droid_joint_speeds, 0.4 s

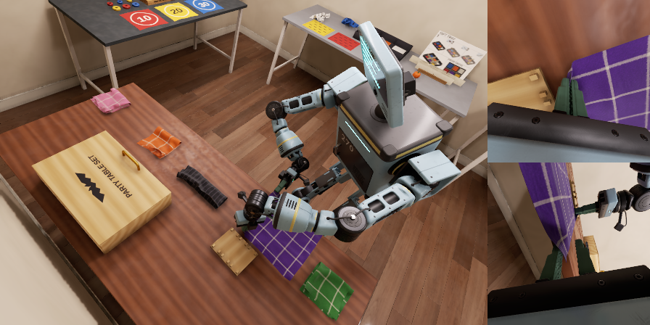R joints 79 29 -116 115 -52 -72 18, 422 -9 7, 86 50 -11, 9 7 99, 23. L joints 105 15 -92 55 83 -79 -53, 634 129 18, 1 -1 -100, -100 8 -1, 2. Torso joints 403. Base. Camera 974 504 1005, -35 -54 -76, -92 33 19

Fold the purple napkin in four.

[-0.01, 0.00, 0.00, -0.01, -0.01, 0.00, 0.01, 0.83, 0.00, 0.00, 0.00, 0.00, 0.00, 0.00, 0.00, 0.96, 0.000, 0.000, 0.000, 0.000]
